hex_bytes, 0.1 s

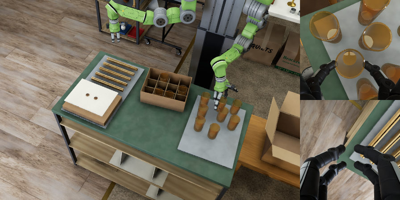R -194 1335 1544, 0 100 0, 20 0 -98, 15, tips 19 -15 146, 18 15 147, -18 15 146, -18 -15 147. L 496 1373 1056, 28 91 -31, -74 0 -67, 126, tips 18 98 131, 18 -104 128, -18 -33 148, -18 35 148. Base. Camera 1482, 3 79 61, 100 -3 0

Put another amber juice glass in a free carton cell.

800800800800800800E2780080080080080080080080080080080080085580574F7EA7F5816000800800800800800800800800800800800800800800800
